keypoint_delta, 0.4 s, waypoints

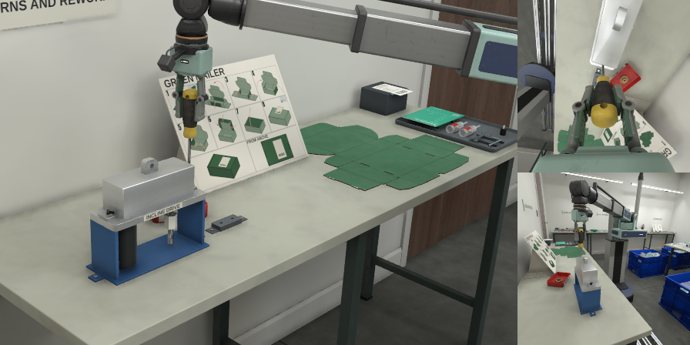R -115 507 1565, 0 100 0, -91 0 41, 31. Camera 1581, 2 38 93, 100 -5 0

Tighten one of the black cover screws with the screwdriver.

R501503499487500488515500513
